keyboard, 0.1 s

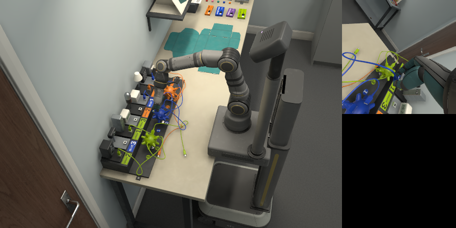R -148 1272 1101, -13 99 4, -29 0 -96, 1, tips 7 30 104, 14 49 106, 5 38 54. Base. Camera 1491, -5 77 64, 100 7 0

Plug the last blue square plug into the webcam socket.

> x1 B 13 20 -0.1
